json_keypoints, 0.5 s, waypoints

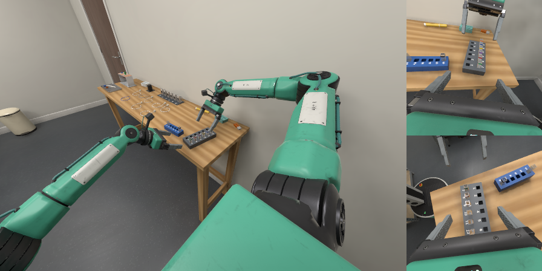R 530 -522 91, 12 56 -82, 98 -19 1, 110. L 565 -338 72, -16 -84 -52, -98 19 1, 110. Camera 114 -66 504, 53 -57 -62, -73 -68 0
{"right": {"points": [515.9, -589.8, 188.9, 466.2, -509.6, 90.3, 593.7, -534.9, 91.1]}, "left": {"points": [584.3, -237.6, 135.2, 501.3, -325.9, 72.6, 628.5, -350.1, 72.0]}}

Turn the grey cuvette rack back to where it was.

{"right": {"points": [517.3, -578.2, 149.3, 467.3, -497.8, 51.0, 594.8, -523.3, 51.2]}, "left": {"points": [584.1, -237.7, 135.2, 501.0, -325.9, 72.7, 628.3, -350.1, 72.0]}}
